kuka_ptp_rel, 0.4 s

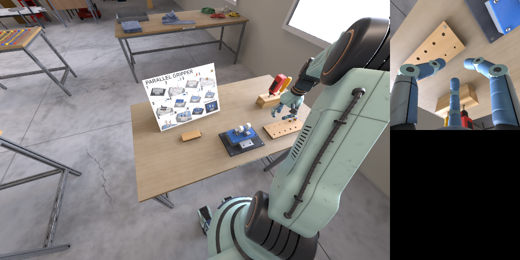R joints 49 28 92 8 54 -73, 346 -398 137, 2 -1 -100, 94 34 1, 38, tips 0 -27 147, 23 13 146, -24 13 147. Torso joints 278. Base. Camera 41 186 658, 55 -19 -81, -32 -95 0

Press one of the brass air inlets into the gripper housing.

PTP_REL {A1 5.40, A2 12.20, A3 -18.60, A4 0.09, A5 7.66, A6 -14.57}
GRIP(37.8)
